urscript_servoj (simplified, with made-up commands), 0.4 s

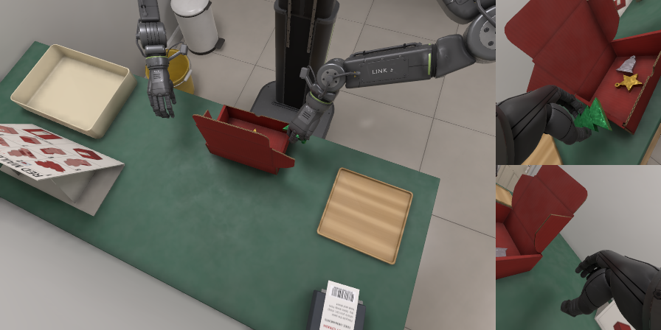R joints 1 55 -27 116 32 -30 18, 473 -219 143, 31 16 -94, 83 44 34, 52, tips 13 7 105, 18 72 105, 3 72 105, -10 72 102, -23 74 92. L joints 66 57 -109 126 15 -54 78, 406 158 117, 0 1 -100, -94 34 0, 20, tips 13 -20 105, 20 -52 105, 6 -54 105, -9 -35 47, -18 -35 43. Torso joints 846. Base. Camera 778 244 869, -29 -22 -93, -40 91 -9
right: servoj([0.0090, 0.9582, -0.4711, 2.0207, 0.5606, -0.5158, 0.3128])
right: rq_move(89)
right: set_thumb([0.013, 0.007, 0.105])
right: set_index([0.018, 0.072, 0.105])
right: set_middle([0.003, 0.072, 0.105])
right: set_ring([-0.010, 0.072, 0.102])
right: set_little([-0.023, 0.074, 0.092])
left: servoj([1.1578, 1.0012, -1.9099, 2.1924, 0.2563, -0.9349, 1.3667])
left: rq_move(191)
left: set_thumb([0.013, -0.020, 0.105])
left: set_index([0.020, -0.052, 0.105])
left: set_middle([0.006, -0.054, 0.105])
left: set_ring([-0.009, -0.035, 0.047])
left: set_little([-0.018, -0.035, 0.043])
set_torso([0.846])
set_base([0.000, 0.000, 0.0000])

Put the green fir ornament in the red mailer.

right: servoj([0.0068, 0.9586, -0.4703, 2.0213, 0.5600, -0.5139, 0.3131])
right: rq_move(90)
right: set_middle([0.003, 0.071, 0.106])
right: set_little([-0.023, 0.075, 0.092])
left: servoj([1.1909, 0.7659, -1.9335, 2.0060, 0.3340, -0.8273, 1.2575])
left: rq_move(237)
left: set_thumb([0.014, -0.034, 0.101])
left: set_index([0.019, -0.046, 0.104])
left: set_middle([0.005, -0.046, 0.103])
set_base([0.000, 0.000, -0.0003])
